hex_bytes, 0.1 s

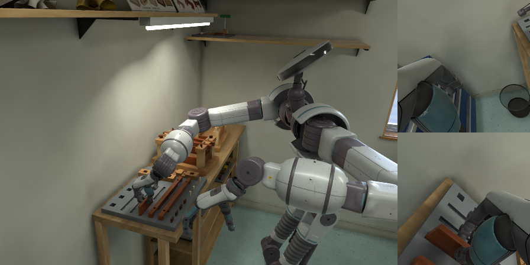R -238 844 1230, 6 98 20, -94 -1 33, 6, tips 22 45 152, 32 71 155, 5 72 154. L 52 654 810, 0 100 0, 100 0 2, 119, tips 22 14 152, 30 -130 154, 6 -130 154. Base. Camera 920, 1 37 93, 100 -2 0

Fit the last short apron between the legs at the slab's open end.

7F07FD7A9800800800FFF8007F3807800800800800800800800800800800800800000800800800800800800800800800800800800
